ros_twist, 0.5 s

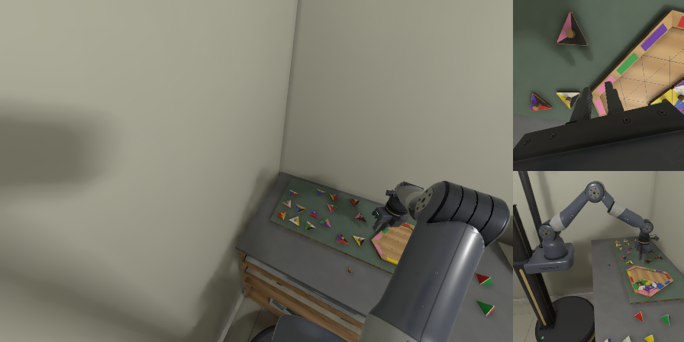R 628 -109 76, 0 0 -100, 46 -89 0, 24. Base. Camera 17 190 768, 68 33 -66, 44 -90 0

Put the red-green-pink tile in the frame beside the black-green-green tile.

twist: {linear: {x: 0.096, y: 0.259, z: -0.015}, angular: {x: 0.01, y: 0.01, z: 0.02}}
gripper: {position: 0.024}
cmd_vel: {linear: {x: 0.000, y: 0.000}, angular: {z: 0.000}}
